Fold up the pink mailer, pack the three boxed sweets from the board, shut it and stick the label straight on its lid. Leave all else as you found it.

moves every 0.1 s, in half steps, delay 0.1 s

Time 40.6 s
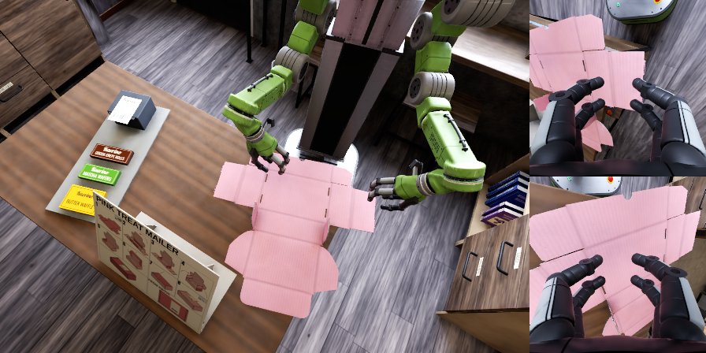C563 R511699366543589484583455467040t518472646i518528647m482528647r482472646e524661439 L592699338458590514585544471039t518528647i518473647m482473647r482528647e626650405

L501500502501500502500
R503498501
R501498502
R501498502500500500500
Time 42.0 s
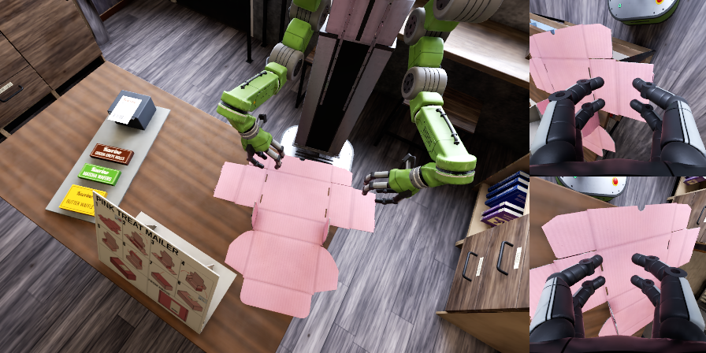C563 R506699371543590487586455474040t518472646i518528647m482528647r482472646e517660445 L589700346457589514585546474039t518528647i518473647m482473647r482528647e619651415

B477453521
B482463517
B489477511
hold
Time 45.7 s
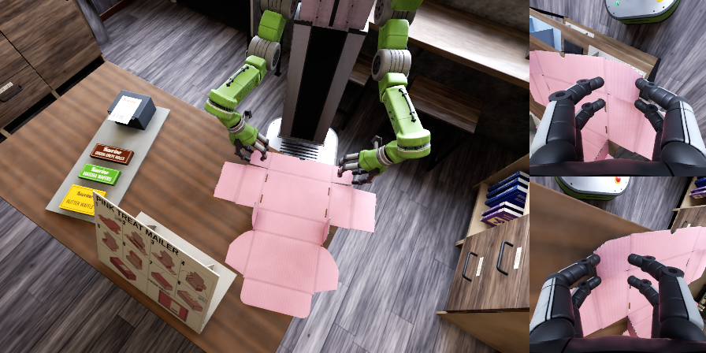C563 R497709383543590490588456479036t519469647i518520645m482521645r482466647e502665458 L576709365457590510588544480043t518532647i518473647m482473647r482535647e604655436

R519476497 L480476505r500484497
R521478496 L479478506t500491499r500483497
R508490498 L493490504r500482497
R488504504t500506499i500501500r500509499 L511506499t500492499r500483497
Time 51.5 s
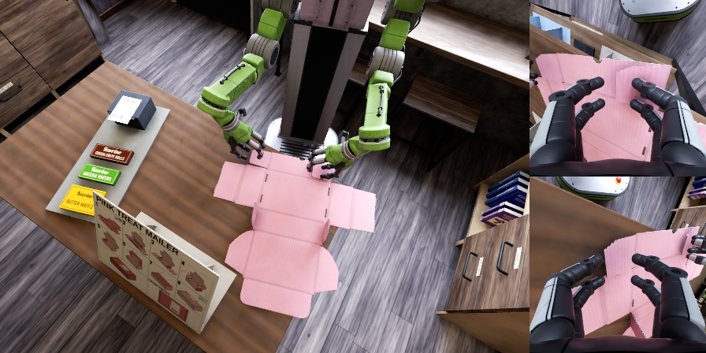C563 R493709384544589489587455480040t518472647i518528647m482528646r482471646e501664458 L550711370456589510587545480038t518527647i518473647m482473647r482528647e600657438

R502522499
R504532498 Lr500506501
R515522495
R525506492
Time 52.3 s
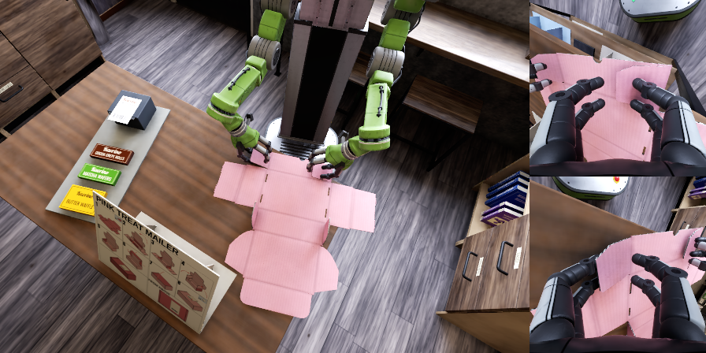C563 R499713382544589490587455480040t518472647i518528647m482528646r482471646e502666459 L550712370456589510587545480039t518528646i518473647m482473647r482528647e600657438

R522474496
R522464496
R526464494 Lt500510502
R534468492
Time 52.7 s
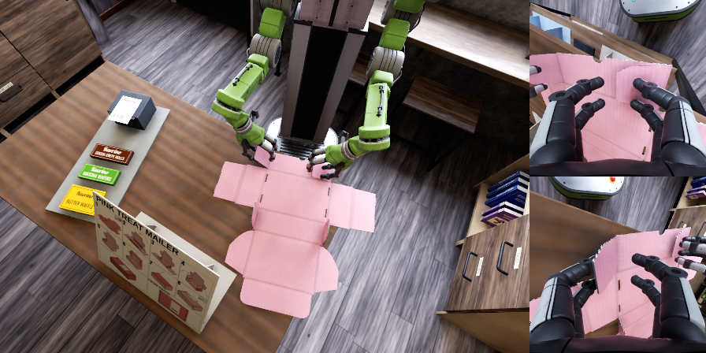C563 R504707381544589489587455480041t518471647i518528647m482528646r482471647e503664459 L550711370456589510587545480040t518529646i518473647m482473647r482528647e600657438

R541474488t500501499r500501500 Lt500509502
R546480488
R550492488t500502499
R552502487r500502500 Lt499508502
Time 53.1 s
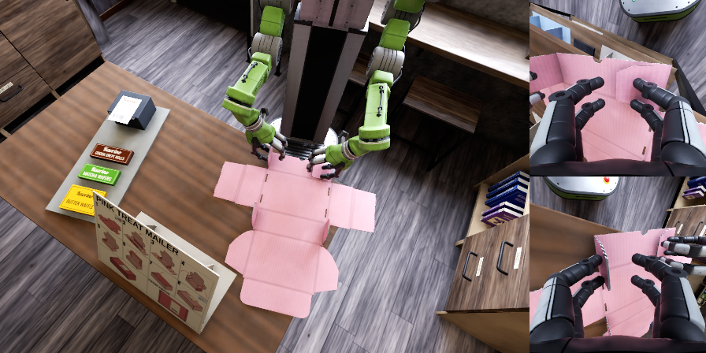C563 R512702379544589490587455480041t518471646i518528647m482528646r482471647e504662458 L550712370456589510587545480040t518529646i518473647m482473647r482528647e600657438

R550514488t500502500
R544522489
R538530490t500500501
R530534492 Lt500508503
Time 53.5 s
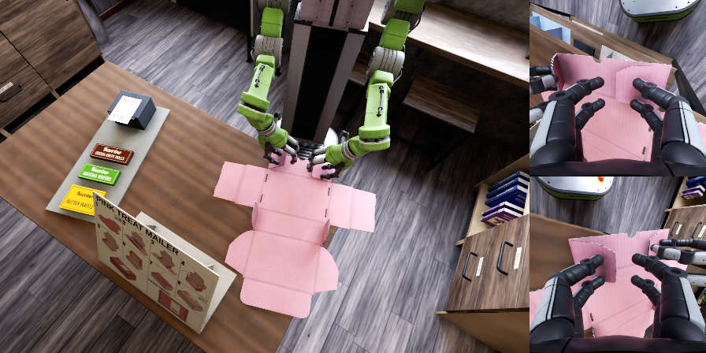C563 R522706377544589490587455480039t518473646i518528647m482528646r482471647e506663458 L550712370456589510587545480040t518528646i518473647m482473647r482528647e600657438

R519532497t500499500r500502500 Lt500507503
R508524498
Lr500506501
R495494503r500499500 L502498504
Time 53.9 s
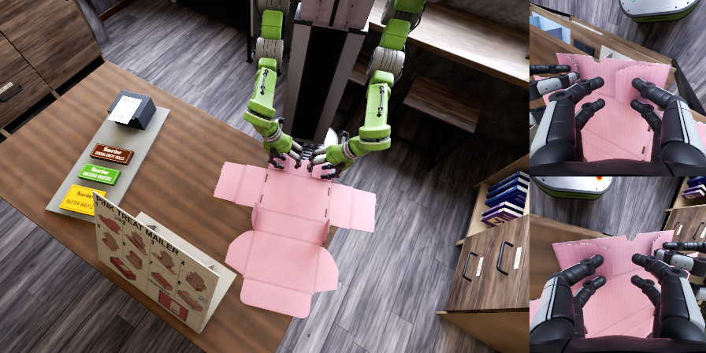C563 R525711376544589490587455480038t519473646i518528647m482528646r482474647e506665458 L550711370457590510587544480038t518527647i518473647m482473647r482529647e600657437

R480460505t500498501 L505460502
R456424511 L522422496t500506501r500502501
R418410523r500499500 L566404485t500500499r500496499
R403422529 L594418482t500495498r500495499
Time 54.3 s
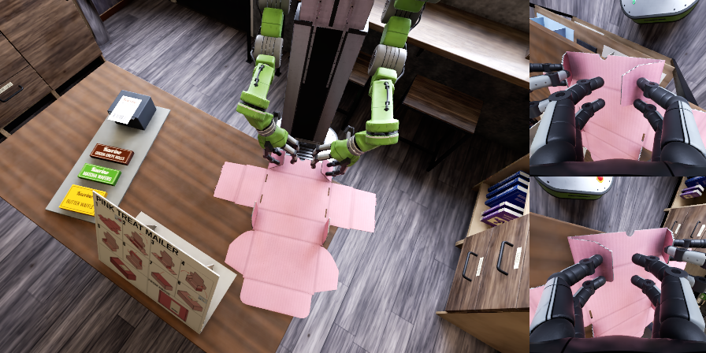C563 R519701377544589489587455480040t518472647i518528647m482528646r482473647e506663458 L554701369456589510587545480046t518534649i518473647m482473647r482533648e601654438

R434454520 L566452489t500494498r500496499
L524484495
hold
Lr500499500
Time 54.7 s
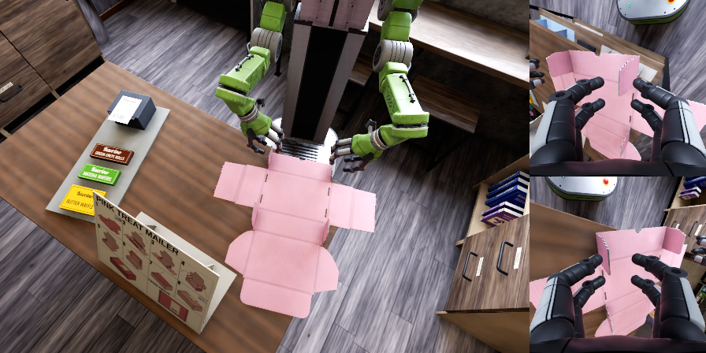C563 R508693380544589489587454480040t518472647i518528647m482528646r482472647e503657458 L565693367456589510587545480040t518529647i518473647m482473647r482529647e603649437

hold
R499498503
R500496504
R501496506
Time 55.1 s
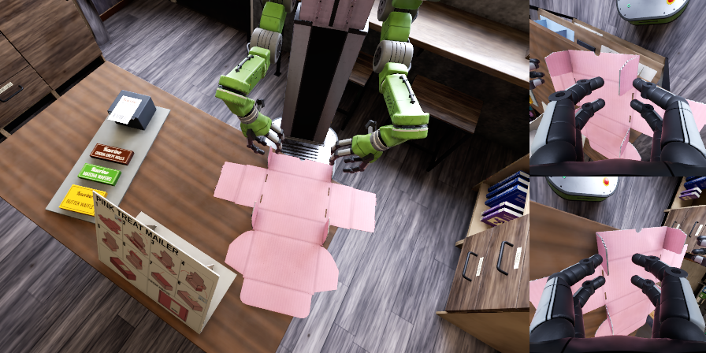C563 R508693380544589490587455480040t518472647i518528647m482528646r482472647e503657458 L565693367456589510587545480040t518528647i518473647m482473647r482528647e602649436

L501500502
R501500502
hold
hold
R470498499 L526498485
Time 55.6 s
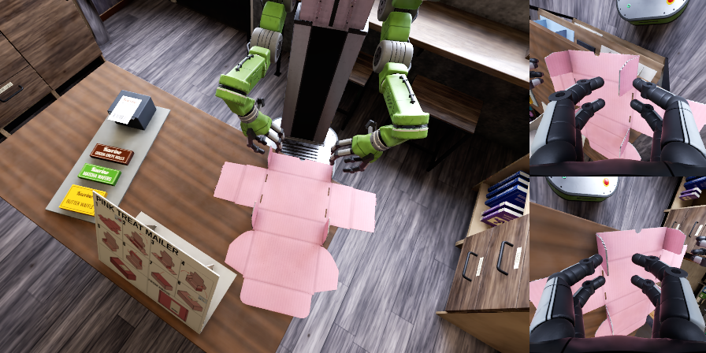C563 R508693380544589490587455480040t519472647i518528647m482528646r482472647e503657458 L565693367456589510587545480040t518528647i518473647m482473647r482528647e602649436

R422496492 L564496459
R394504480e479486477 L584504436e514498439
R389520466e477486476 L581520421e518504424
R394536454 L571534415
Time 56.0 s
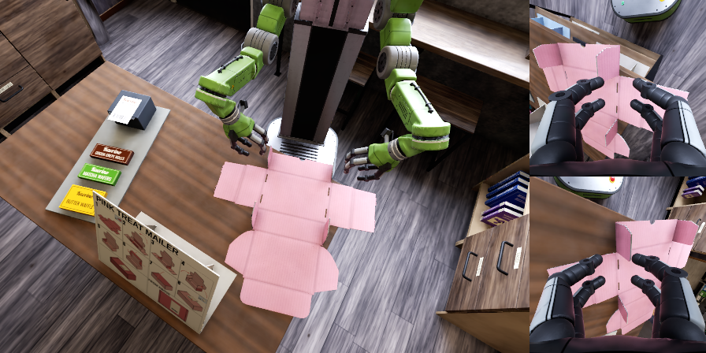C563 R492694378544589489587454480040t518472647i518528647m482528646r482472647e499655453 L577694357456589510587546480040t518528647i518473647m482473647r482528647e604648429

R400544447 L565542411
R405548445 L560548410
R406550446499500503500 L557550409
R431544461 L543544434
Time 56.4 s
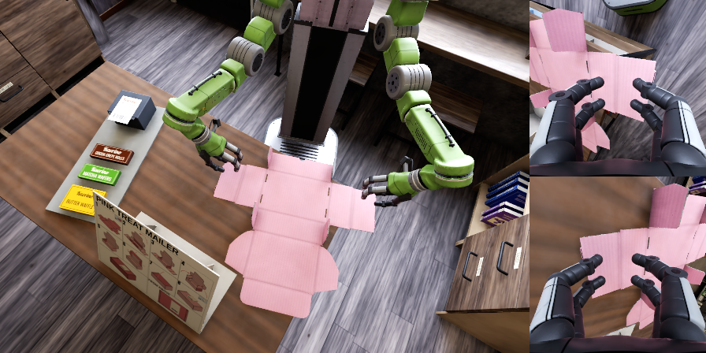C563 R471703366545589491586454480040t519472647i518528647m482528646r482472647e487653439 L591703339455589511586546480040t518528647i518473647m482473647r482528647e609648411

R469534482 L519536470
R495530498 L504530498
R504526503 L498526505
R504520503 L497520504
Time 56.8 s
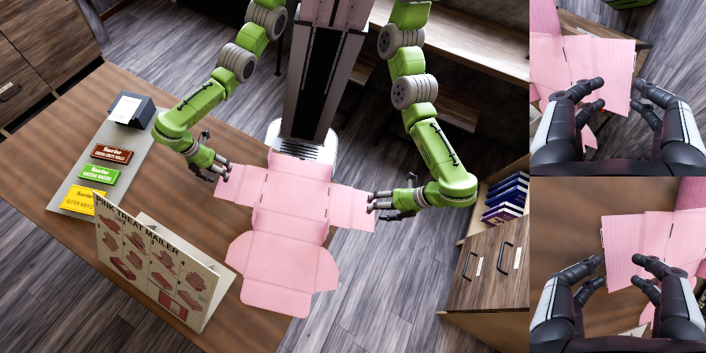C563 R465711362545589491587454480040t519472647i518528647m482528646r482472647e480653432 L595711332456589511587546480040t518528647i518473647m482473647r482528647e612649402

hold
L500504500
hold
hold
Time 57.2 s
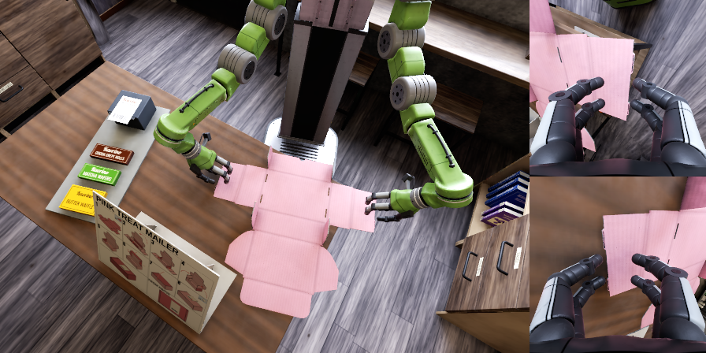C563 R465713362544589490587455480040t519472647i518528647m482528646r482472647e481654432 L595713332456589510587545480040t518528647i518473647m482473647r482528647e611651402

R504500504 L499498503
R508502503 L496500502
R512502501500502500500 L490502503
R515502499 L486500503
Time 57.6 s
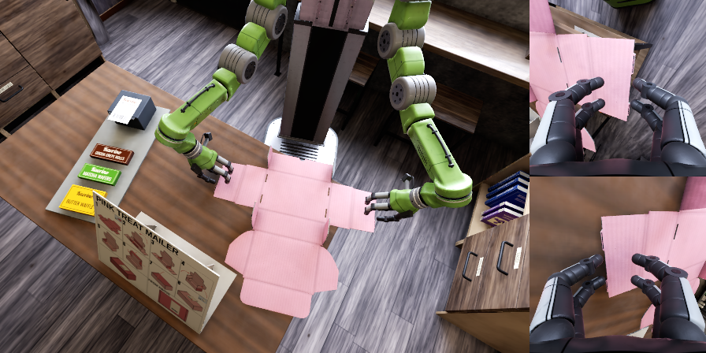C563 R466713362544589490587455480040t519472647i518528647m482528646r482472647e481655433 L594713332456589510587545480040t518528647i518473647m482473647r482528647e611651402

R517502498 L484500504
R515500499 L487498504
R515500499 L487498506
R515500499 L487496506
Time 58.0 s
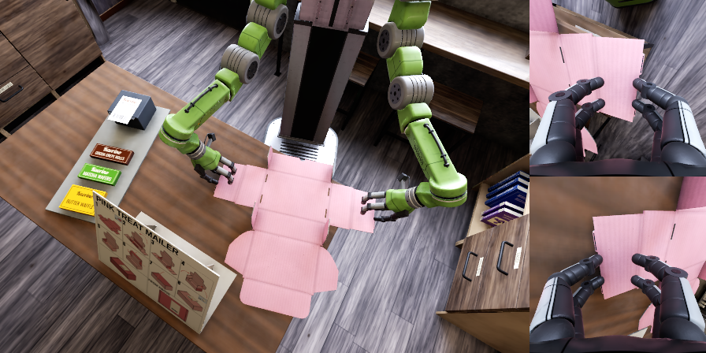C563 R469713361543590490587455479041t519471647i518528647m482528646r482470647e483655433 L591713333456589510587545480040t518529647i518473647m482473647r482532647e610651403

R515496499r500504500 L487494504r500494499
R513492500t500502499 L488488504r500492499
R513486500t500504499r500509499 L488482504t500494499r500489498
R511480499t500507498r500512498 L489478505t500493499r500487498
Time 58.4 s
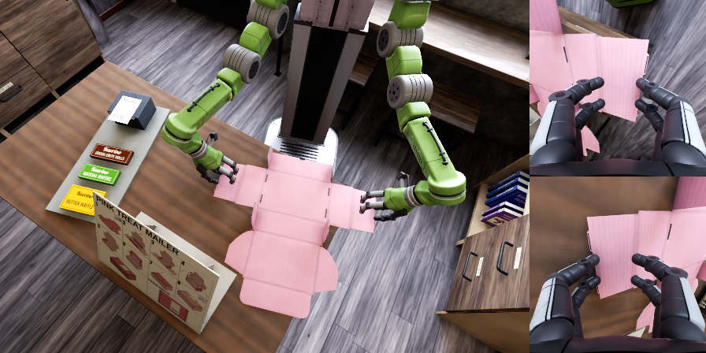C563 R470712361543590490587456479045t519467647i518528647m482528646r482464648e484655433 L590712333457590510588544480044t518533647i518473647m482473647r482536648e609651404

R513476498r500514498 L487476506t500491499r500485497
R517476498t500509498r500515498 L484476508t500490499r500484497
R521476498t500510498r500517497 L479476508r500483497
R525476496t500511498r500518497 L475476508t500489498r500482496
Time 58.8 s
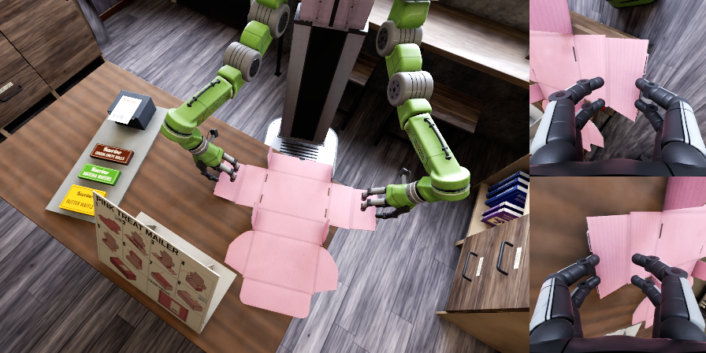C563 R471706361542590490588457479044t519467647i518528647m482528646r482464647e484654434 L589706333458590509588543480043t518532647i518473647m482473647r482535647e609649404

R530476494r500519497 L470478508r500481496
R535480494t500511499r500520497 L467482510t500489498r500480496
R537486493r500520497 L465488511r500481496
R538494492t500507499r500518497 L462494510504502507500r500483497
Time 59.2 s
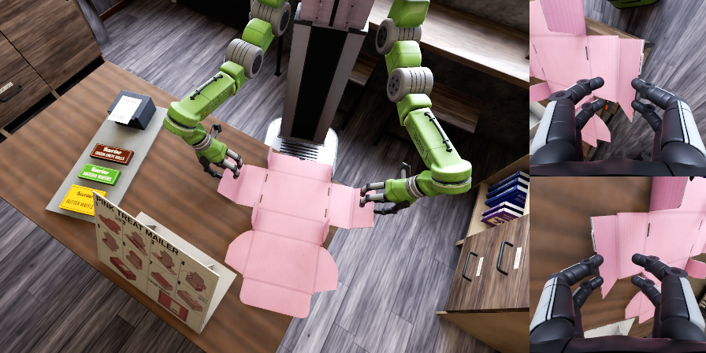C563 R474699360541591489588457479037t519475646i518528647m482528646r482471646e486651433 L586699334458591509588542480035t518524645i518473647m482473647r482527646e607647405

R538498492 L462498510
R537500493t500496501r500508499 L463498512t500502501r500506502
R515500499t500492503r500494502 L486500507t500506503r500512504
R481500507t499492504i500497500m500497500r500491503 L521500498t500506503i500502500m500502500r500509503
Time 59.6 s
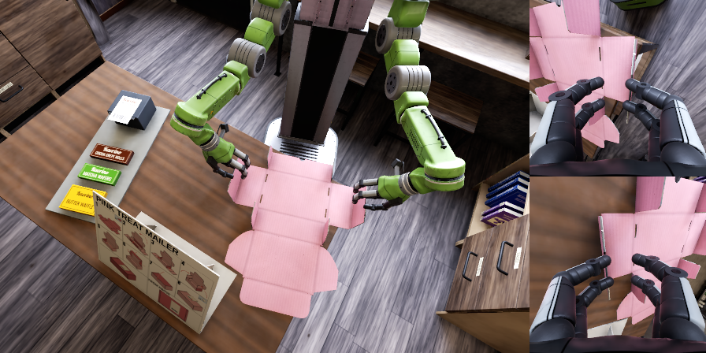C563 R481697359543590490587456479028t519484643i518528647m482528646r482486644e488650433 L579697336457590510587544479029t518518643i518473647m482473647r482518644e605645406

R451508513498500496500t499486504i500502500m500502500r500486502 L549510491t500511503i500497500m500497500r500512502
R437522518t500488502r500490501 L563522487t500510502i500497500m500497500
R439522517t500494500 L563524487t500506501r500505500
R454518516t501500499 L549518491t500501500
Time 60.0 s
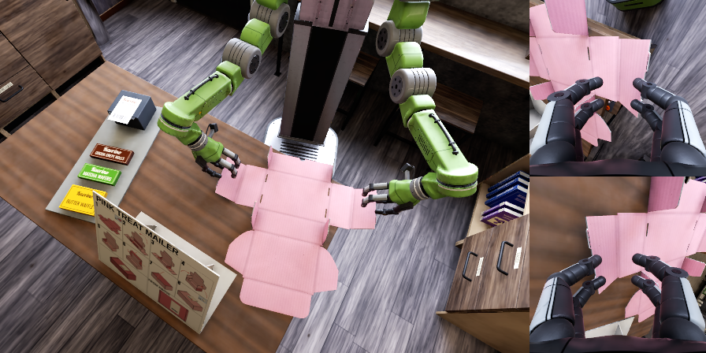C563 R471700361545589490587454479044t518469647i518529647m482529646r482472646e484650433 L589700333456589511587546480043t518530647i518471647m482471647r482530647e609645404

R471508510 L530508496
R487502506t500501500 L513500500
hold
hold
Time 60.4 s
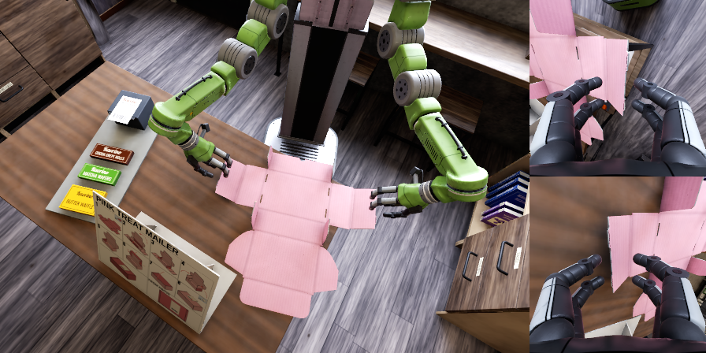C563 R465702362545589489587454480044t518470646i518530647m482530647r482471646e481650433 L595702332456589511587546480044t518530647i518470647m482470647r482530647e612645402

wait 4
R500500500
hold
hold
hold
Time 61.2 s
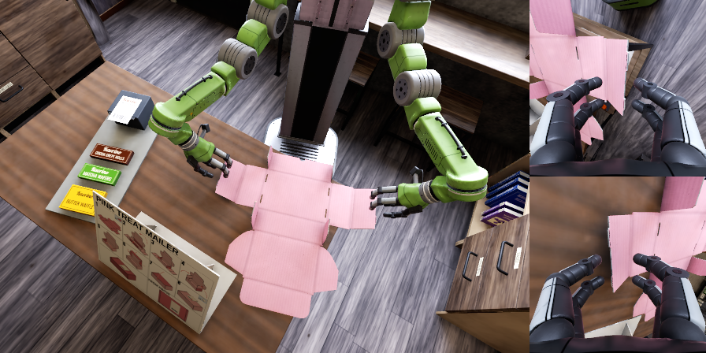C563 R465702362544589489587454480044t518470647i518530647m482530647r482471646e481650433 L595702332456589511587545480044t518530647i518470647m482470647r482530647e611645402

R510464502498500501500t500504500i500497500m500497500r500503500 L496450504495500494500t500503500i500497500m500497500r500502500
R522432500496500504500t500505500i500495500m500495500r500505500 L486406507491498487500t500508500i500492500m500492500r500508500
R546436497488504513500t500505500i500495500 L450408516489498483500t500513500i500487500m500487500r500513500
R569462495480506519500t500504500i500496500m500495500r500504500 L411446527492500484500t500515500i500485500m500485500r500515500
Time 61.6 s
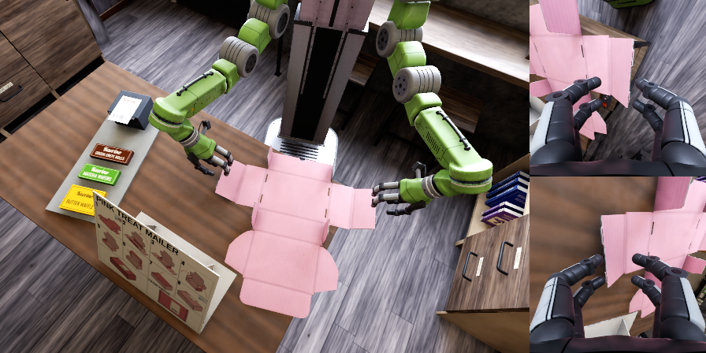C563 R467696361543589488587455480038t518473647i518527647m482528646r482473646e483648434 L594693332460591507589541479050t518533647i518467647m482467647r482533647e610642404

R586484493474508524500t500507498i500491498m500491498r500509498 L386482531494500483500
R592494492471508528500t500501500i500498500m500498500r500501500 L381502531492498484500
R593502498471508528500r500499501e540530540 L379512531492500484500e448524526
R592504510471508526500 L379512531492500484500
